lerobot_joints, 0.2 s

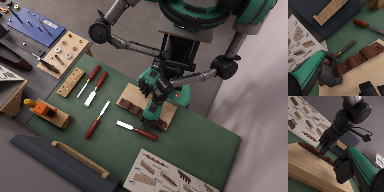R joints 54 39 -112 122 -32 -108 113, 384 -116 898, 62 -17 -77, 74 -20 64, 0, tips 21 44 81, 17 47 124, 6 44 74, -10 40 66, -22 38 60. L joints 34 4 -54 89 3 -76 42, 480 -83 877, 0 0 -100, -97 24 0, 50, tips 15 -14 124, 23 -79 125, 7 -79 125, -10 -41 65, -21 -39 59. Torso joints 337. Base. Camera 679 -84 1732, -33 -5 -94, -25 97 4
{"right_j1.pos": 54.3, "right_j2.pos": 38.7, "right_j3.pos": -112.0, "right_j4.pos": 122.3, "right_j5.pos": -31.9, "right_j6.pos": -107.8, "right_j7.pos": 113.0, "right_grip.pos": 0, "right_thumb_x.pos": 21.4, "right_thumb_y.pos": 44.4, "right_thumb_z.pos": 80.5, "right_index_x.pos": 17.4, "right_index_y.pos": 47.5, "right_index_z.pos": 124.4, "right_middle_x.pos": 6.2, "right_middle_y.pos": 43.7, "right_middle_z.pos": 74.1, "right_ring_x.pos": -9.6, "right_ring_y.pos": 40.2, "right_ring_z.pos": 66.1, "right_little_x.pos": -21.9, "right_little_y.pos": 38.3, "right_little_z.pos": 59.7, "left_j1.pos": 33.7, "left_j2.pos": 3.9, "left_j3.pos": -53.8, "left_j4.pos": 89.0, "left_j5.pos": 3.1, "left_j6.pos": -76.3, "left_j7.pos": 42.2, "left_grip.pos": 52, "left_thumb_x.pos": 14.8, "left_thumb_y.pos": -13.8, "left_thumb_z.pos": 124.0, "left_index_x.pos": 23.5, "left_index_y.pos": -79.0, "left_index_z.pos": 125.5, "left_middle_x.pos": 6.7, "left_middle_y.pos": -79.3, "left_middle_z.pos": 125.2, "left_ring_x.pos": -9.8, "left_ring_y.pos": -40.7, "left_ring_z.pos": 65.5, "left_little_x.pos": -21.4, "left_little_y.pos": -39.4, "left_little_z.pos": 59.2, "t1.pos": 336.7, "forward.pos": 0.0, "left.pos": 0.0, "turn_left.pos": 0.0}

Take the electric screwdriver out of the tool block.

{"right_j1.pos": 54.3, "right_j2.pos": 38.7, "right_j3.pos": -112.0, "right_j4.pos": 122.3, "right_j5.pos": -31.9, "right_j6.pos": -107.8, "right_j7.pos": 113.0, "right_grip.pos": 0, "right_thumb_x.pos": 21.4, "right_thumb_y.pos": 44.4, "right_thumb_z.pos": 81.3, "right_index_x.pos": 17.3, "right_index_y.pos": 47.4, "right_index_z.pos": 124.4, "right_middle_x.pos": 6.5, "right_middle_y.pos": 43.6, "right_middle_z.pos": 74.5, "right_ring_x.pos": -9.6, "right_ring_y.pos": 40.2, "right_ring_z.pos": 66.1, "right_little_x.pos": -22.1, "right_little_y.pos": 38.4, "right_little_z.pos": 60.0, "left_j1.pos": 34.6, "left_j2.pos": 3.7, "left_j3.pos": -53.1, "left_j4.pos": 90.9, "left_j5.pos": 3.9, "left_j6.pos": -79.0, "left_j7.pos": 41.6, "left_grip.pos": 52, "left_thumb_x.pos": 14.9, "left_thumb_y.pos": -13.5, "left_thumb_z.pos": 123.8, "left_index_x.pos": 23.4, "left_index_y.pos": -79.1, "left_index_z.pos": 125.5, "left_middle_x.pos": 6.6, "left_middle_y.pos": -78.6, "left_middle_z.pos": 125.1, "left_ring_x.pos": -9.9, "left_ring_y.pos": -40.3, "left_ring_z.pos": 65.6, "left_little_x.pos": -21.3, "left_little_y.pos": -39.5, "left_little_z.pos": 59.5, "t1.pos": 336.7, "forward.pos": 0.2, "left.pos": 0.0, "turn_left.pos": 0.0}
